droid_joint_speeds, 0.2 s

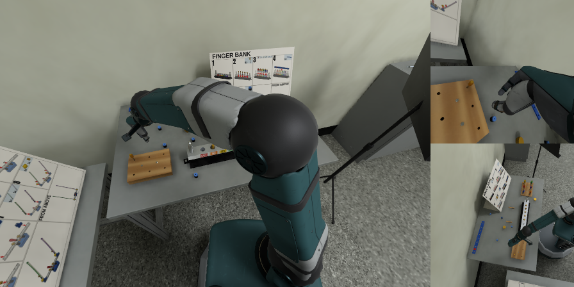R joints -54 20 98 25 0, 401 487 928, 0 -1 -100, 59 81 0, 8, tips 15 30 124, 15 64 126, 7 43 74. Torso joints 480. Base. Head 5 53. Camera 14 179 1424, 61 5 -79, 8 -100 0

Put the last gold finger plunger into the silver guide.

[-0.31, 0.27, -0.21, -0.07, -0.03, 0.91, 0.000, 0.000, 0.000, 0.000, 0.000, 0.000, 0.000, 0.000, 0.000, 0.000, 0.000, 0.000, 0.00, 0.00, 0.00]
